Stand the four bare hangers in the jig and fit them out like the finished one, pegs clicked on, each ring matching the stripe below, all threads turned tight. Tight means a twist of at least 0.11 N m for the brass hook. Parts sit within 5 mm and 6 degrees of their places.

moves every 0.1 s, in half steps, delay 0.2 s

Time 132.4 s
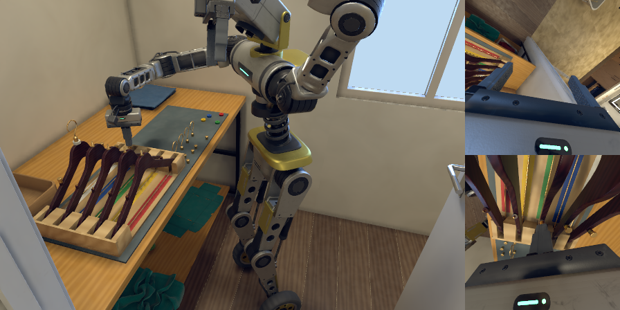C533 R407657501500600500401500485000e433608569 L490555415494592461520463409110e558530417

R500514500
R500516500
R500516500
R499522502501500498500
R499528502
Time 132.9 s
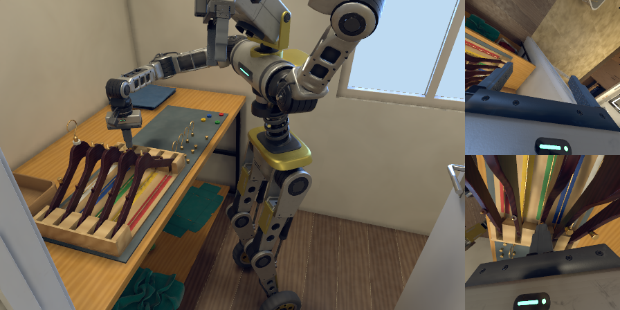C533 R407659501499600500401499485000e433609569 L491555416494592461520463409110e558530417

R499534502
R499534502
R499528502
hold
hold
R499512502
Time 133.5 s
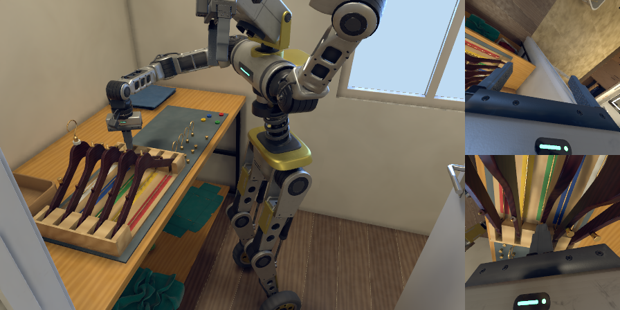C533 R407661501500600500401500485000e433610568 L491555416494592461520463409110e558530417

R500494503501500498524
R502474507
R505454516499498502500
R515446546499484502500
R523448575500468500500
R523456580500450500500e511472576
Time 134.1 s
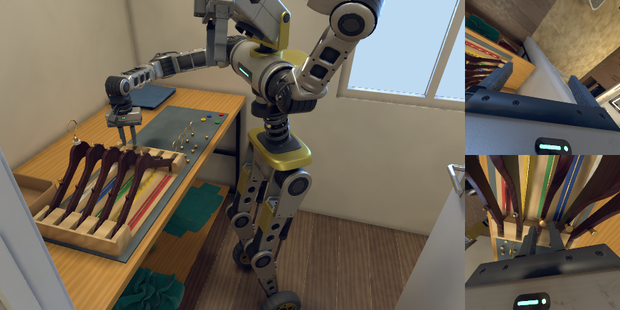C533 R408654504500600500401500483024e433607574 L490555415494592461520463409110e558530417

R523462570501438498500
R520466563501434498500
R519466562500434500500
R519466562500434500500
R519466562501432498500
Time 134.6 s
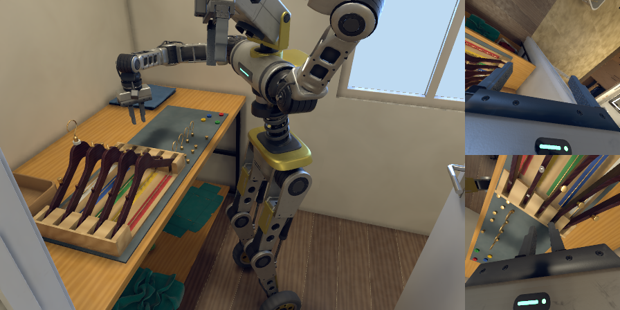C533 R414643523500600500423500437024e438602592 L490555415494592461520463409110e558531418

R519466562501432498500
R519466562501434498500
R519466562501434498500
R520466560500434500500
R520466560500434500500
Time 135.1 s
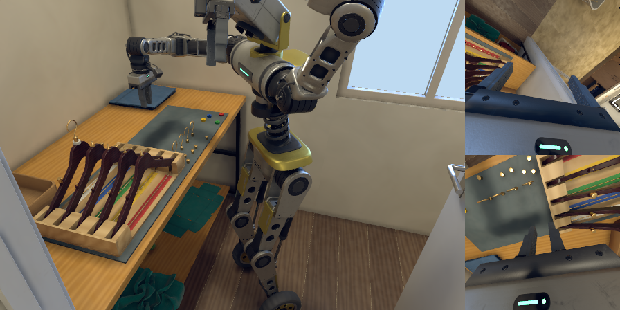C533 R420634540500600500475500403024e445597607 L490555415494592461520463409110e558531418

R519466562501432498500
R519466562501432498500
R519468562500434500500
R519470564500434500500
R521472566501432498500
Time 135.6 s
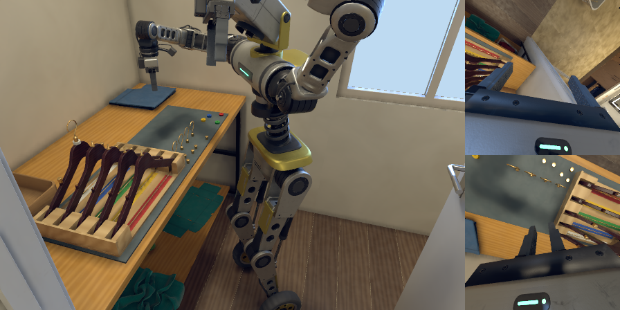C533 R425624557500600500536500407024e457593619 L490555415494592461520463409110e558531418

R519474564501432498500
R521478566500434500500
R525484576500438500500
R526492582500446500500
R519512564500468500500
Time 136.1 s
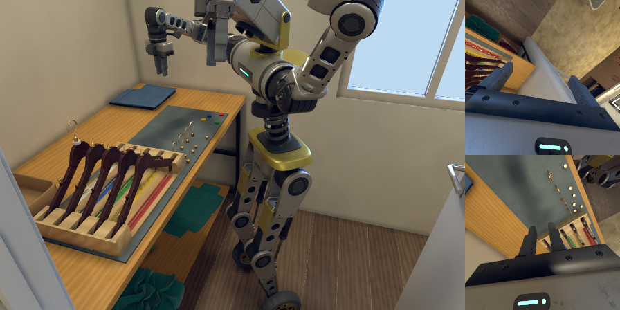C533 R431617575500600500584500445024e473590630 L490555415494592461520463409110e558531418

R511530538501488498500
R505524516
hold
R500502500
hold
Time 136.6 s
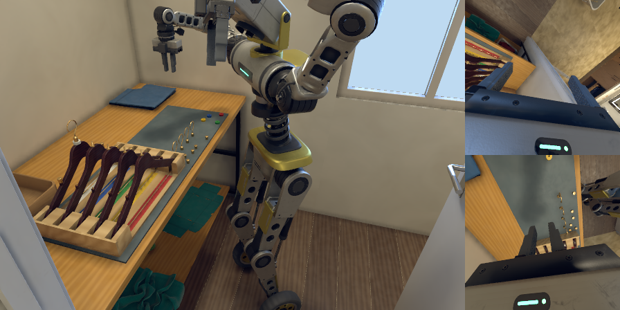C533 R435621587500600500593500463024e485588634 L490555415494592461520463409110e558531418

hold
B500500504
B500500512
B500500521
B500500529
B500500537
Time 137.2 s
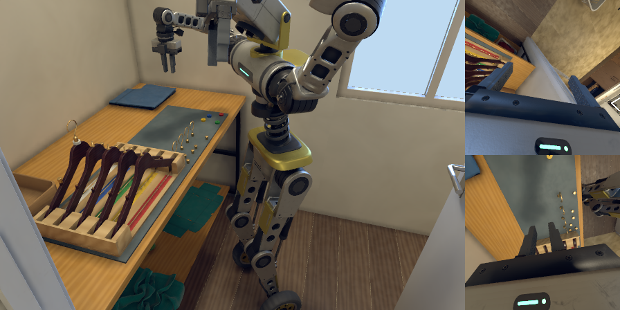C533 R432621584500600500594500466024e481588632 L494555414495592461523463410110e561531418

R498500499 L501500498 B500500545
B500500552
B500500558
L502500501 B500500564
R501500498 L502500501 B500500569
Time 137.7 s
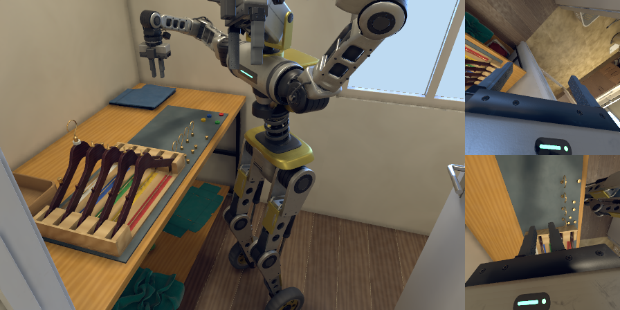C533 R423621567500600500598500481024e461588620 L510555409501592461536463415110e578531424

B500500574
R501500498500498500500 B500500577
R500500500 B500500580
B500500581
B500500582
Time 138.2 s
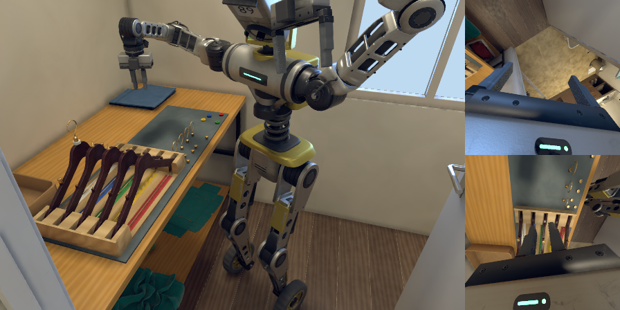C533 R413621534501600500600499509024e434588595 L540555406512592463558463428110e602531440

B500500582
B500500581
B500500579
B500500576
B500500572
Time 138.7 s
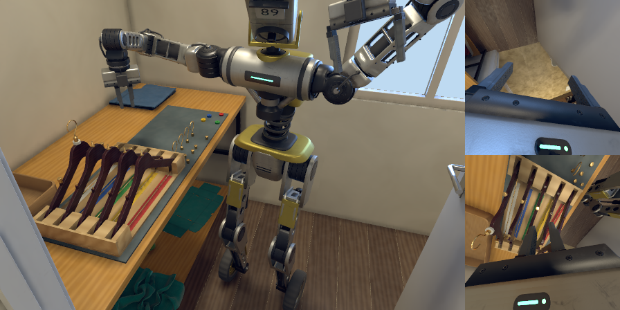C533 R413621495500600501592499539024e414588560 L573555412523592468577463449110e621531463

B500500568
B500500562
B500500556
B500500550
B500500543
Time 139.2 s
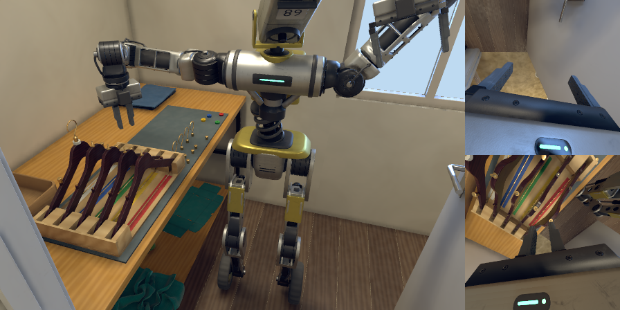C533 R422621464500600501579499562024e406588529 L598555425530592475588463470110e631531486

R499500502 B500500535
L498500499 B500500526
B500500518
R499500502 L498500499 B500500509
B504500503
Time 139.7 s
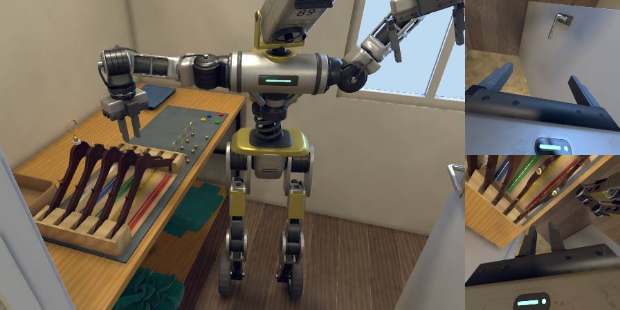C533 R430621449500600501569500572024e406588513 L610555435534592480591463483110e634531498

B514500500
R500500497500502500500 B528500499
B542500499
R499502494500500500500 B553500500
B558500500
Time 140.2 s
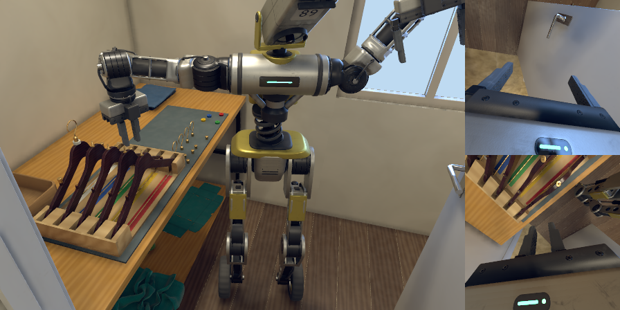C533 R430621441500600500569500572024e405587502 L609555427534592479591463484110e633531487

B559500500
B555500500
B547500500
B535500500
B521500500
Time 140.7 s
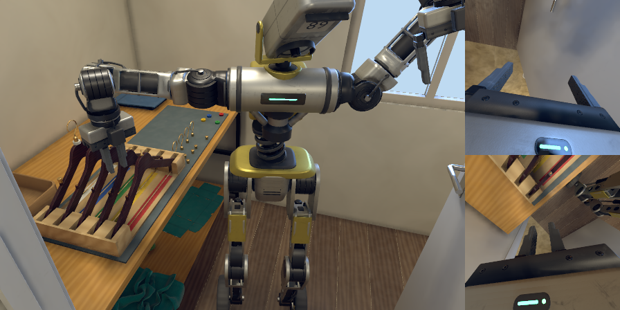C533 R428621407500600500569500572024e404587472 L608556393534592480591463483110e632531457

B508500498
B501500491
B500500480
L498500499 B503500468
B506500456
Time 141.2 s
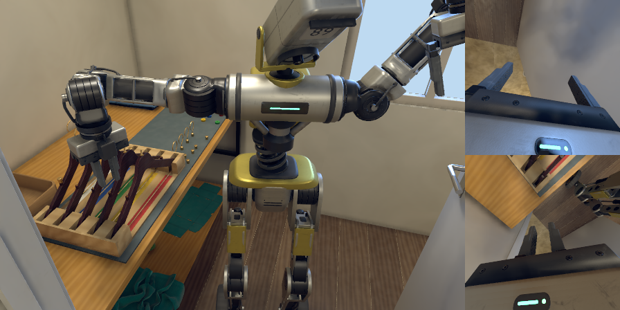C533 R427621404500600500571500571024e404587470 L606555387533592479591463482110e631531449

R500500500 L498500496 B508500445
R499500502 B509499437
B510499431
L497500500 B510499427
B510500424
